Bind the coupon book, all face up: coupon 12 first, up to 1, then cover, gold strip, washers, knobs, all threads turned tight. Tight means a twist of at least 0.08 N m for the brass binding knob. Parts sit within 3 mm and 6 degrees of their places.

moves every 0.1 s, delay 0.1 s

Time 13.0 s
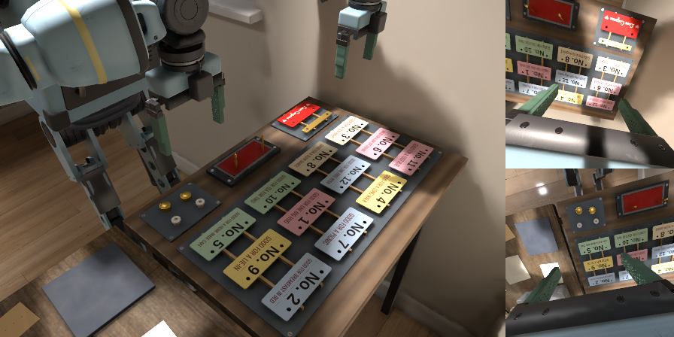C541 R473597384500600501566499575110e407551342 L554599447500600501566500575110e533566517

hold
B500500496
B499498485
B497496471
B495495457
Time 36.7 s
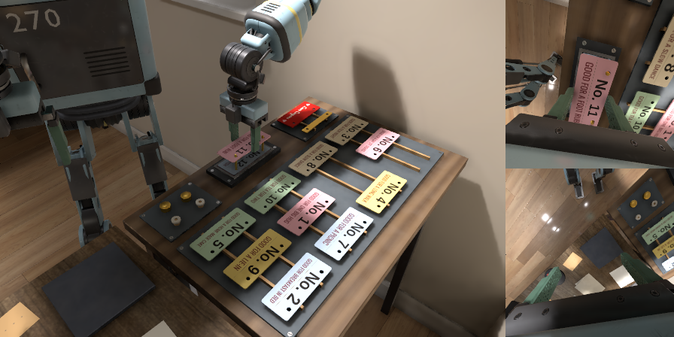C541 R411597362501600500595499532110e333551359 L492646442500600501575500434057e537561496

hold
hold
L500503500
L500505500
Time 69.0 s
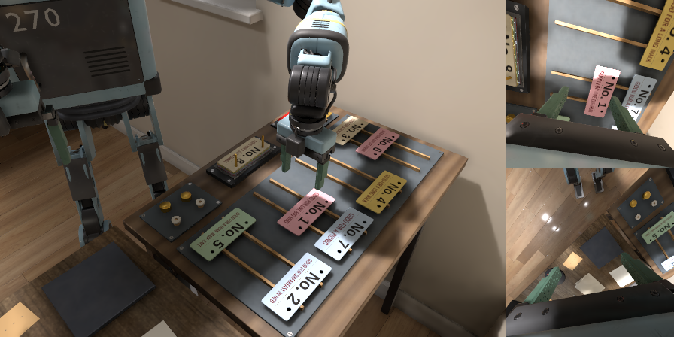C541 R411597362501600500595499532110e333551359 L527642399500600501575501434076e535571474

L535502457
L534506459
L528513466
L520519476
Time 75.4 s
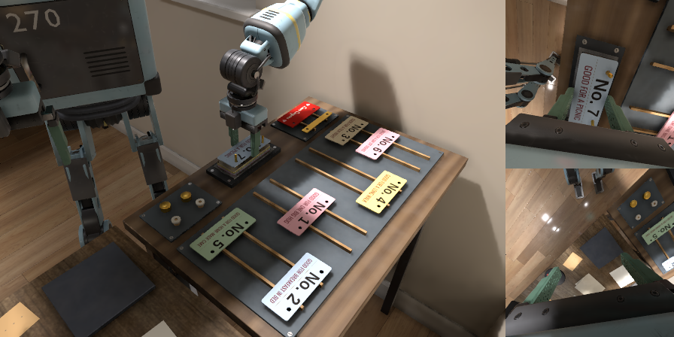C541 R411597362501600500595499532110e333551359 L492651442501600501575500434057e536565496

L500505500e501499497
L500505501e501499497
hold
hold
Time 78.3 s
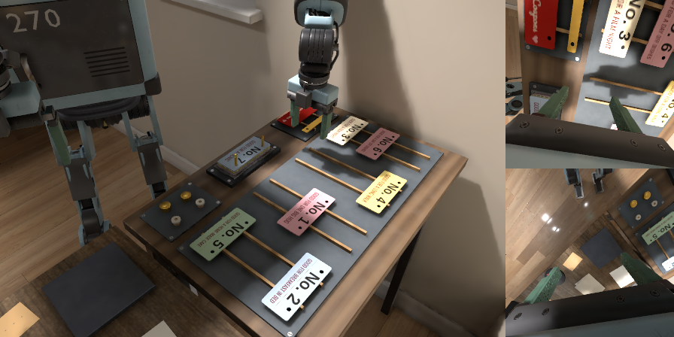C541 R411597362501600500595499532110e333551359 L538641449500600501575500434076e536537508

L554500508
L554500508
L553500507
L551504507
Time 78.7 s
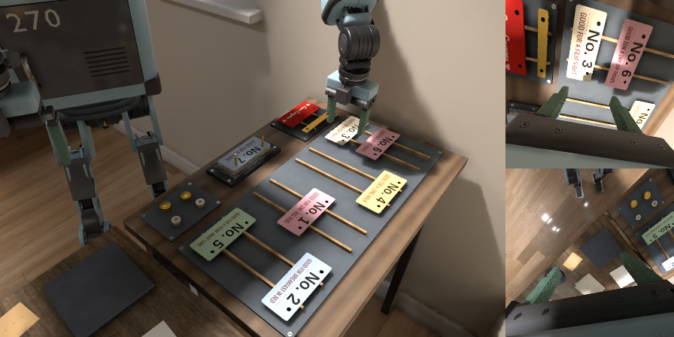C541 R411597362501600500595499532110e333551359 L561641452500600501575501434076e537539507

L548509507
L535516505
L522521503
L510520502
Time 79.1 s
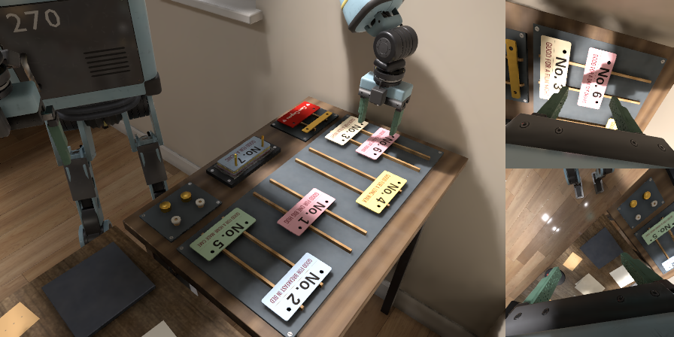C541 R411597362501600500595499532110e333551359 L579646455500600500575501434076e538548502

L503514501
L500507500
hold
hold
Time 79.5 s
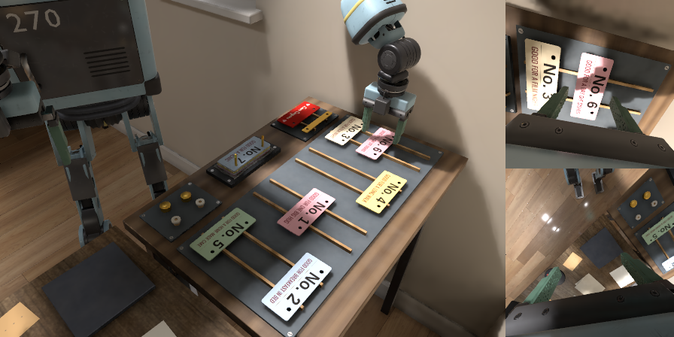C541 R411597362501600500595499532110e333551359 L580651455500600501575500434076e538551501

hold
hold
L500504500500500500492
L500508500
L500512500
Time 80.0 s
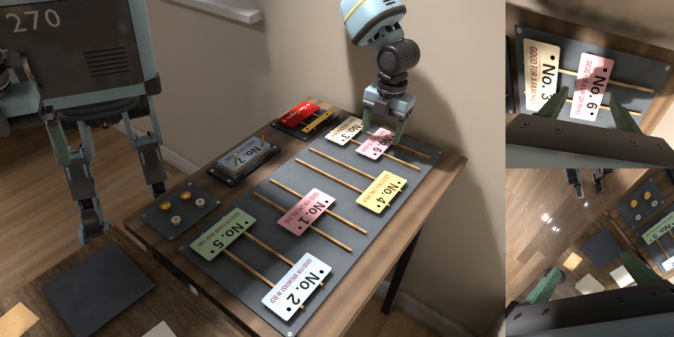C541 R411597362501600500595499532110e333551359 L580652455500600501575500434068e538552501

L500512500
L499510500
L500507500
hold
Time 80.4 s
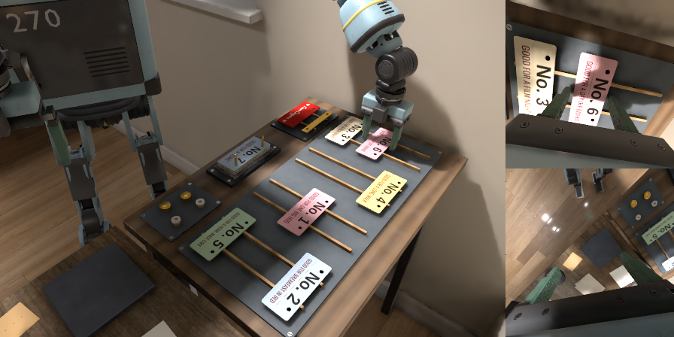C541 R411597362501600500595499532110e333551359 L580657455500600501575500434068e538555499

hold
L500500500500500500483
hold
hold
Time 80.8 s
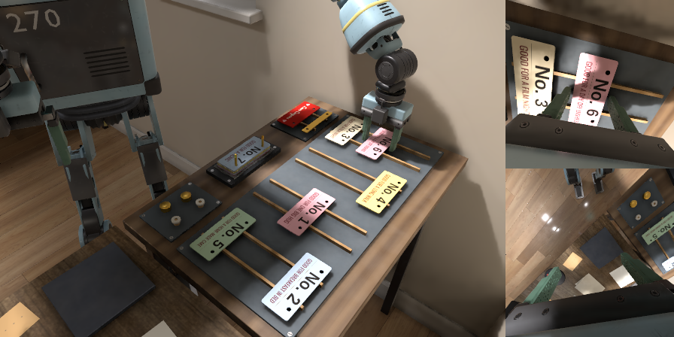C541 R411597362501600500595499532110e333551359 L580657455500600501575500434058e538556499

hold
L500498500
L500492500
L499483500
L493470499
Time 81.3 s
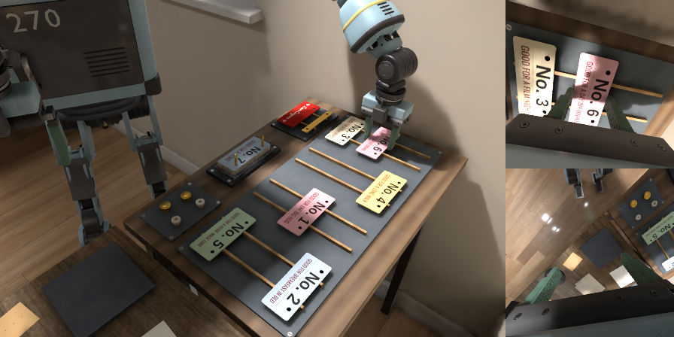C541 R411597362501600500595499532110e333551359 L580655455500600501575500434057e538553501

L484462498
L470467496
L457479494
Re500499500 L450491493e496483511
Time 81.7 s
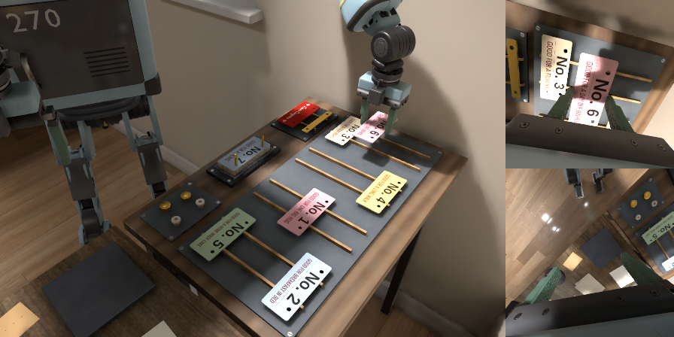C541 R411597362501600500595499532110e333551359 L571641454501600501575500434057e537540507

L448498492
L447500491
L446501493
L446500493
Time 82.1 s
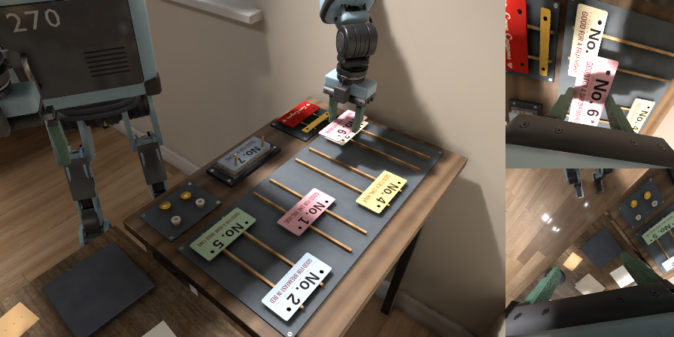C541 R411597362501600500595499532110e333551359 L548640450501600501575500434057e536536509

L447500492
L447500492
L447500492
L447500492
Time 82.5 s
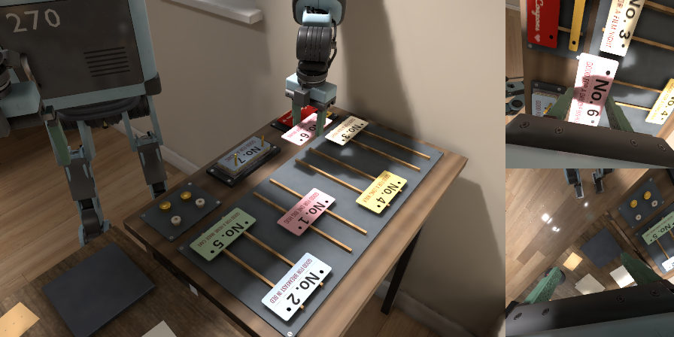C541 R411597362501600500595499532110e333551359 L525640447501600501575500434057e537540507

L448501492
L449501493
L452501493
L460503494
